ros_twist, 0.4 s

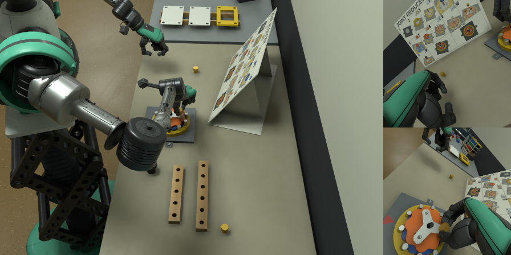R 408 -44 81, 1 2 -100, 56 83 2, 14, tips 15 31 125, 24 61 125, 6 61 125, -10 41 59, -21 40 53. L 396 258 100, 1 0 -100, -94 34 -1, 11, tips 17 -28 106, 17 -66 108, 6 -44 74, -10 -40 66, -21 -39 59. Base. Camera 141 -1041 1051, 21 67 -72, 95 -30 0

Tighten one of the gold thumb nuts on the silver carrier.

right_twist: {linear: {x: 0.003, y: 0.001, z: 0.002}, angular: {x: -0.01, y: -0.02, z: -1.72}}
right_gripper: {position: 0.000}
right_thumb: {thumb_x: 0.000, thumb_y: 0.005, thumb_z: -0.002}
right_index: {index_x: -0.001, index_y: -0.003, index_z: 0.000}
right_middle: {middle_x: 0.000, middle_y: -0.003, middle_z: 0.000}
right_ring: {ring_x: 0.000, ring_y: 0.000, ring_z: 0.000}
right_little: {little_x: 0.000, little_y: 0.000, little_z: 0.000}
left_twist: {linear: {x: 0.000, y: 0.000, z: 0.000}, angular: {x: 0.00, y: 0.00, z: 0.00}}
left_gripper: {position: 0.011}
left_thumb: {thumb_x: 0.000, thumb_y: 0.000, thumb_z: 0.000}
left_index: {index_x: 0.000, index_y: 0.000, index_z: 0.000}
left_middle: {middle_x: 0.000, middle_y: 0.000, middle_z: 0.000}
left_ring: {ring_x: 0.000, ring_y: 0.000, ring_z: 0.000}
left_little: {little_x: 0.000, little_y: 0.000, little_z: 0.000}
cmd_vel: {linear: {x: 0.000, y: 0.000}, angular: {z: 0.000}}
